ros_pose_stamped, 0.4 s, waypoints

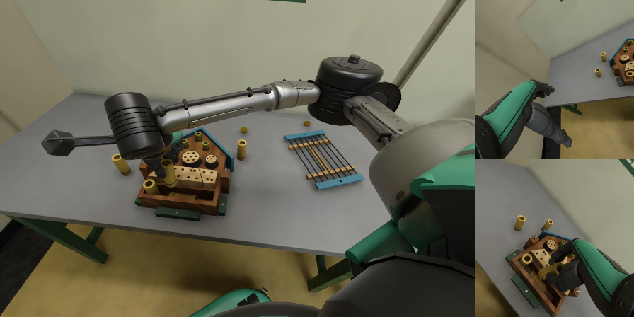R 433 -30 159, -1 1 -100, 97 -24 -1, 20, tips 16 30 124, 23 61 124, 6 68 125, -10 41 60, -22 41 54. L 410 331 397, 0 0 -100, -99 16 0, 96, tips 15 12 123, 21 -106 124, 4 -106 125, -13 -107 122, -28 -104 102. Base. Head -28 43. Camera 114 -39 504, 58 -34 -74, -46 -88 4
right_pose: {position: {x: 0.4329, y: -0.0298, z: 0.1588}, orientation: {x: -0.789, y: -0.615, z: 0.000, w: 0.005}}
right_gripper: {position: 0.0195}
right_thumb: {thumb_x: 0.0158, thumb_y: 0.0298, thumb_z: 0.1241}
right_index: {index_x: 0.0233, index_y: 0.0607, index_z: 0.1242}
right_middle: {middle_x: 0.0065, middle_y: 0.0679, middle_z: 0.1251}
right_ring: {ring_x: -0.0100, ring_y: 0.0414, ring_z: 0.0596}
right_little: {little_x: -0.0217, little_y: 0.0407, little_z: 0.0542}
left_pose: {position: {x: 0.4095, y: 0.3305, z: 0.3965}, orientation: {x: -0.647, y: 0.762, z: -0.001, w: 0.001}}
left_gripper: {position: 0.0960}
left_thumb: {thumb_x: 0.0151, thumb_y: 0.0120, thumb_z: 0.1231}
left_index: {index_x: 0.0211, index_y: -0.1057, index_z: 0.1242}
left_middle: {middle_x: 0.0040, middle_y: -0.1062, middle_z: 0.1253}
left_ring: {ring_x: -0.0125, ring_y: -0.1069, ring_z: 0.1215}
left_little: {little_x: -0.0281, little_y: -0.1044, little_z: 0.1022}
base: {forward: 0.0000, left: 0.0000, turn_left: 0.000}
head: {pan: -0.486, tilt: 0.750}

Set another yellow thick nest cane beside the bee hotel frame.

right_pose: {position: {x: 0.5056, y: 0.0224, z: 0.1988}, orientation: {x: -0.788, y: -0.615, z: -0.003, w: 0.004}}
right_gripper: {position: 0.0061}
right_thumb: {thumb_x: 0.0149, thumb_y: 0.0319, thumb_z: 0.1232}
right_index: {index_x: 0.0234, index_y: 0.0616, index_z: 0.1252}
right_middle: {middle_x: 0.0065, middle_y: 0.0640, middle_z: 0.1241}
right_ring: {ring_x: -0.0099, ring_y: 0.0418, ring_z: 0.0592}
right_little: {little_x: -0.0214, little_y: 0.0407, little_z: 0.0538}
left_pose: {position: {x: 0.4094, y: 0.3305, z: 0.3963}, orientation: {x: -0.647, y: 0.762, z: -0.001, w: 0.001}}
base: {forward: 0.0001, left: 0.0008, turn_left: 0.000}
